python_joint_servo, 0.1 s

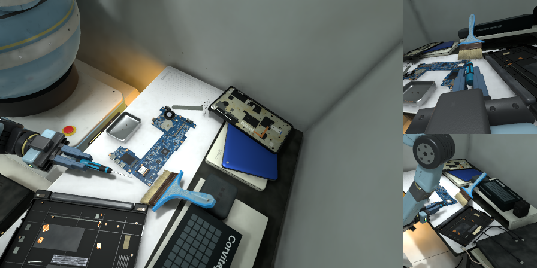R joints 63 107 -1 102 -76 -97 -27, 499 -213 54, 98 21 -4, 21 -98 -1, 17. Camera 796 -333 595, -11 56 -82, 89 43 17
arm.servo_j([1.093, 1.871, -0.025, 1.780, -1.319, -1.688, -0.472])
arm.gripper.move(0.017)

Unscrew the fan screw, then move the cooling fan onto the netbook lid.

arm.servo_j([1.069, 1.772, 0.029, 2.003, -1.146, -1.594, -0.528])
arm.gripper.move(0.000)
